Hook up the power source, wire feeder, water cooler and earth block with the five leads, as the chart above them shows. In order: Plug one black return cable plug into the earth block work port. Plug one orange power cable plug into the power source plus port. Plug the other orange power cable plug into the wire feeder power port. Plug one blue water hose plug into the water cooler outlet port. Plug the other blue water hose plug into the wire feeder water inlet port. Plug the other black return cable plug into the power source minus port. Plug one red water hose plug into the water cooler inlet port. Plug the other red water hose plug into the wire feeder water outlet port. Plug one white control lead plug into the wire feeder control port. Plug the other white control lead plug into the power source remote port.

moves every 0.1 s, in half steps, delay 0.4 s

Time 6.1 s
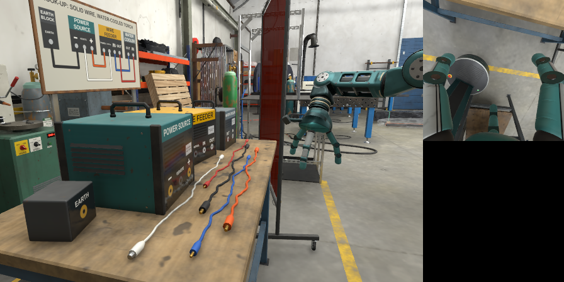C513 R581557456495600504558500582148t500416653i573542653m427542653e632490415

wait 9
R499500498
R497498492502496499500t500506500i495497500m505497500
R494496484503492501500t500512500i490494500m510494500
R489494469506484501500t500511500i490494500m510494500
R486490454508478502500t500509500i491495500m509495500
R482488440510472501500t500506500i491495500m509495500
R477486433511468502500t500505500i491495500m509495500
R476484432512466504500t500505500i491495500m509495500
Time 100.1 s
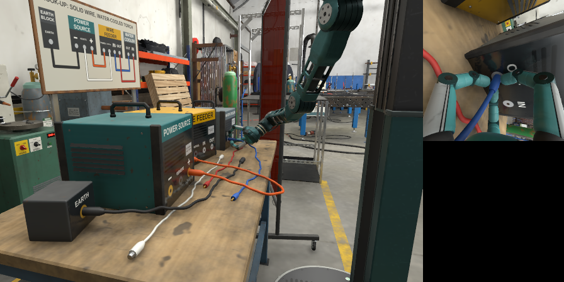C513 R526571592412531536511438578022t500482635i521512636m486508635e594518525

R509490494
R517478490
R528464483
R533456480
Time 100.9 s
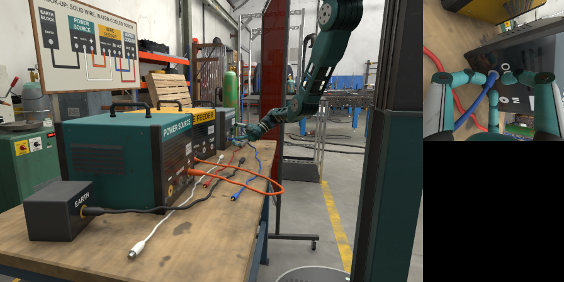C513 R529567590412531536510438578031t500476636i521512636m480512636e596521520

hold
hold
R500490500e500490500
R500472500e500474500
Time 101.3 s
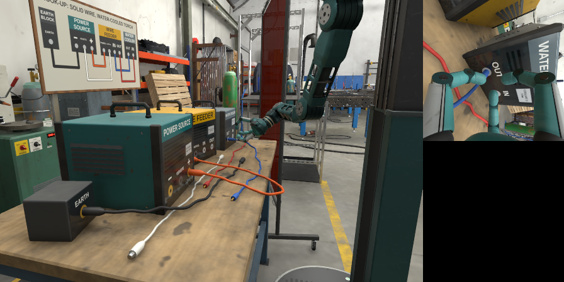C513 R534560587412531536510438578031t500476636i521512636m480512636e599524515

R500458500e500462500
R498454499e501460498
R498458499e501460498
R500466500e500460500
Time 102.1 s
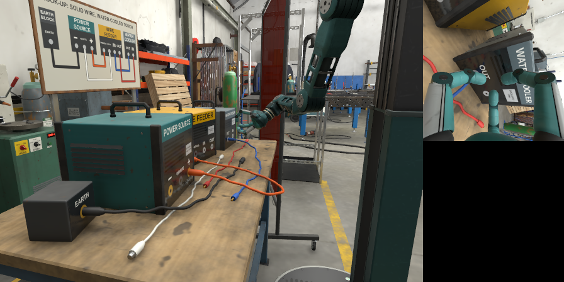C513 R534550587412531536511438578031t500476636i521512636m480512636e599514515

hold
hold
B500500493
B500500477
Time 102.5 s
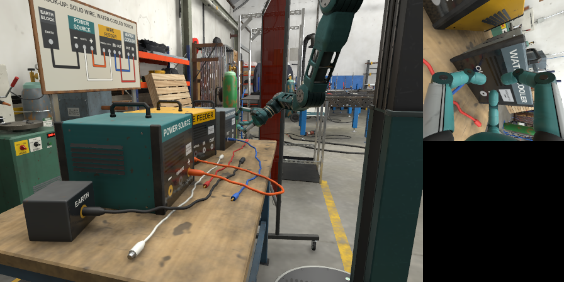C513 R534548587412531536511438578031t500476636i521512636m480512636e599511515

R502500501 B500500459
R503500502 B500500450
B500500451
B500500463
B500500481
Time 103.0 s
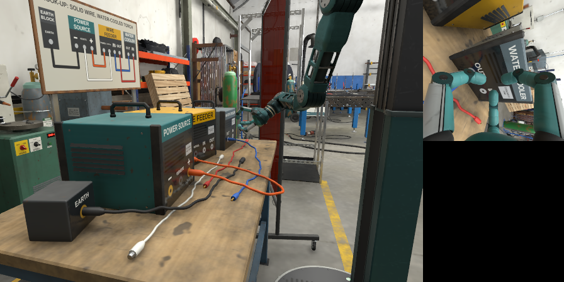C513 R537548589413531539513438578031t500476636i521512636m480512636e600511516

B493500496
R496498498 B479500502
B466500502
R510494494 B464500501
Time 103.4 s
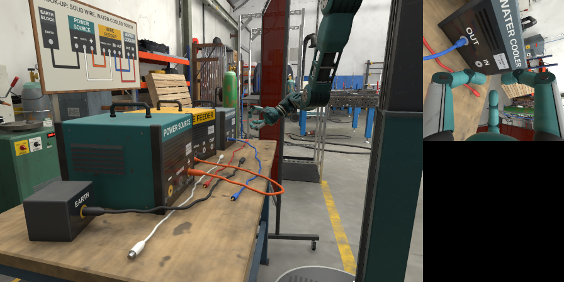C513 R554548601419531550523438575031t500476636i521512636m480512636e606511519

B472500500
hold
hold
hold
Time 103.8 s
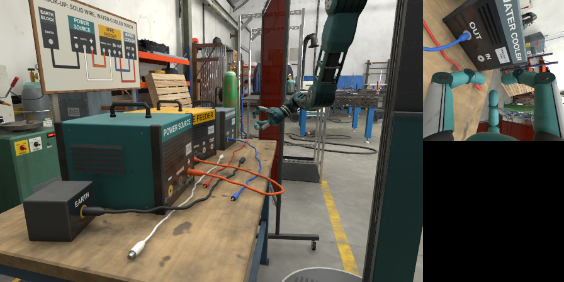C513 R560548598420531551523438575031t500476636i521512636m480512636e613511516

hold
hold
hold
hold
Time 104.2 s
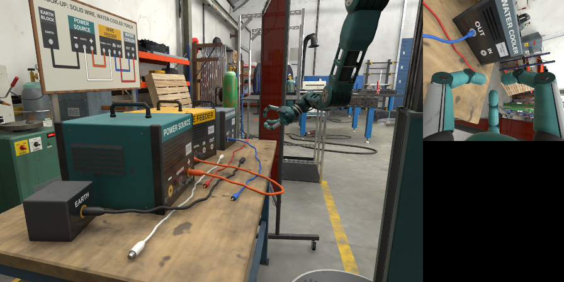C513 R570547594419530551524438575031t500476636i521512636m480512636e620511513

hold
hold
hold
R499500488500496500500
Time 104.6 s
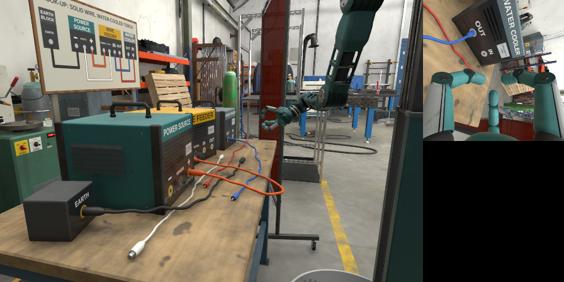C513 R568547594420530551524438575031t500476636i521512636m480512636e619511513

R497502474502492501500
R487506455503488499500
R478510437504482500500
R473514421504476500500
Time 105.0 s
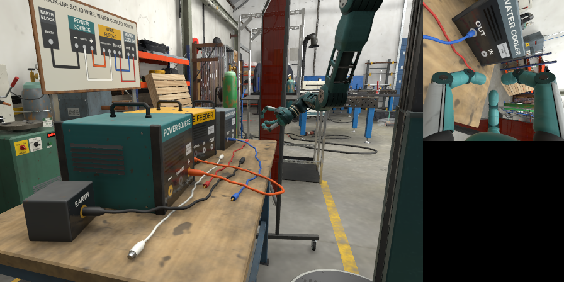C513 R568548595420531551524438575031t500476636i521512636m480512636e619511513

R470514409504472500500
R471514402506470501500
R471514402506468501500
R470514404505470498500
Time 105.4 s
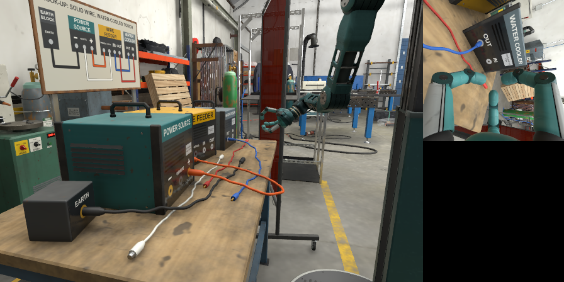C513 R565549585415530544517437576031t500476636i521512636m480512636e619513507

R468512403505470498500
R467510401506470496500
R468508403506470492500
R468504403507470490500
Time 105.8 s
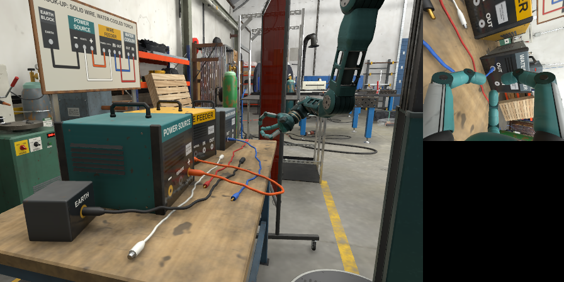C513 R558552564408529525500434575031t500476636i521512636m480512636e618516497

R469502401508470488500
R467502402508470488500
R467502402510470489500
R467500401510472489500
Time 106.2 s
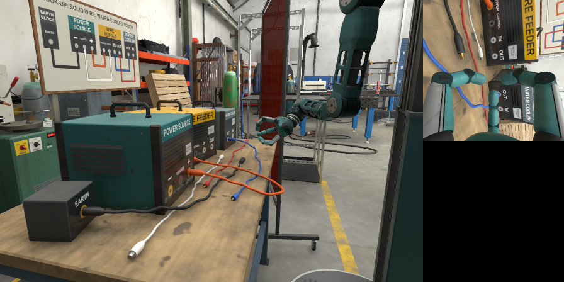C513 R551555542405532506481431570031t500476636i521512636m480512636e618518487

R467500401512472490500
R468502403512472490500
R468504403511472492500
R468508403509472491500
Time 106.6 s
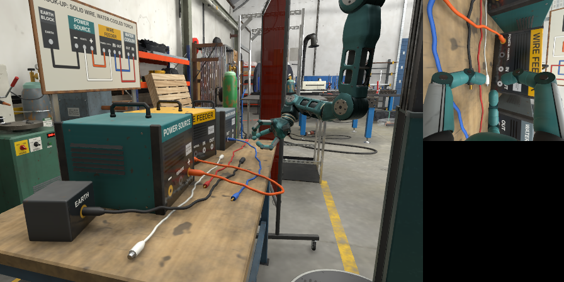C513 R545555522409539490463429560031t500476636i521512636m480512636e620518478

R468512403508472488500
R466518404509472487500
R467522405507472486500
R467526405505472485500
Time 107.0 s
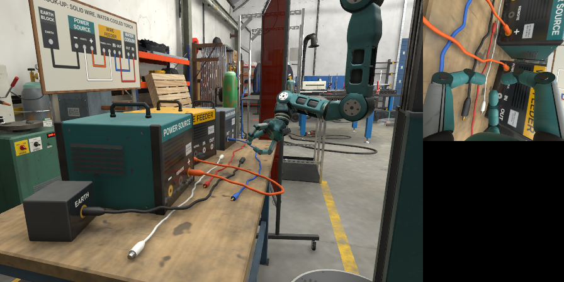C513 R537556497417549473445428542031t500476636i521512636m480512636e623518475

R467528407506472483500
R467530407509472482500
R467528407508472484500
R470524418507476486500
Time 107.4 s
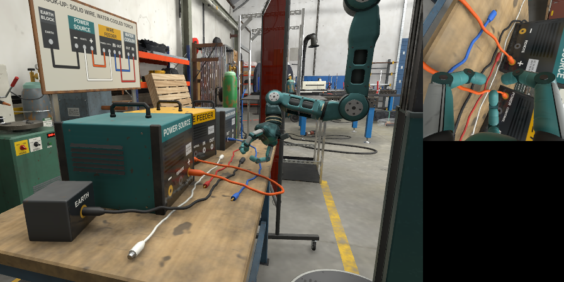C513 R530560476429558461431432524031t500476636i521512636m480512636e620518478

R476520432508480488500
R484514452506484492500
R492508471503490495500
R496502487
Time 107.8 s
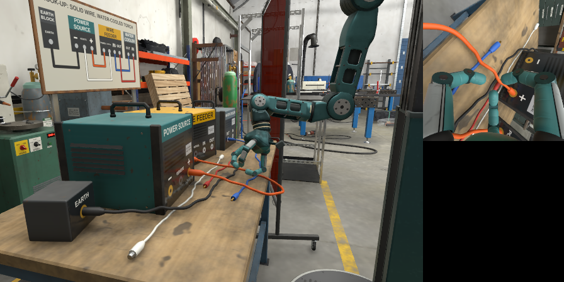C513 R523567455446569452420440504031t500476636i521512636m480512636e606517479

R497500496500498500500
hold
R500500500
hold
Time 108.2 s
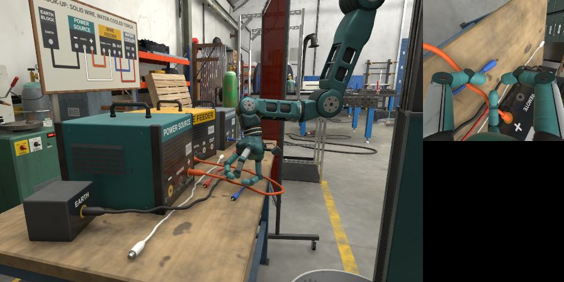C513 R520571443457575449416446492031t500476636i521512636m480512636e596515476

hold
R498502495498502495500
R498506490496504489500
R493510483494508481500
R491516478492510476500
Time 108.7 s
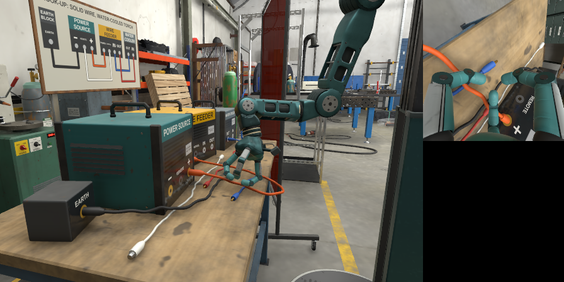C513 R520571443457575449416446491031t500476636i521512636m480512636e595515476

R492522476491510473500
R493526478490508475500
R496528487493506483500
R498530495
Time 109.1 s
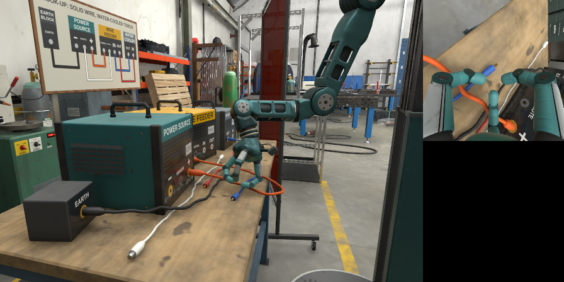C513 R519572440463577448411455497031t500476636i521512636m480512636e591513475

R501526498499502497500
R503518499m501499500
R504514500t500503500i498499500m503498500
Rt500505500i496498500m504498500
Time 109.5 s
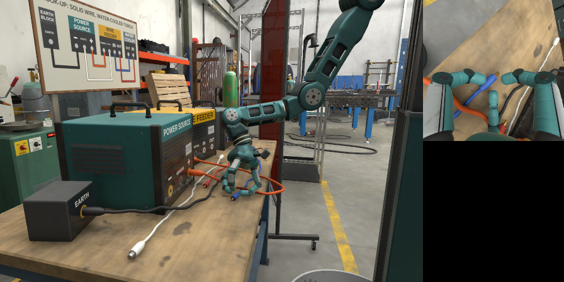C513 R517578436472579445405469504032t500476636i521512636m479512636e581509474

R504514500498500499500
Rt500503501i496498501m504497500
Rt500503501i496498500m504498500
R506512496i496498500m504498500
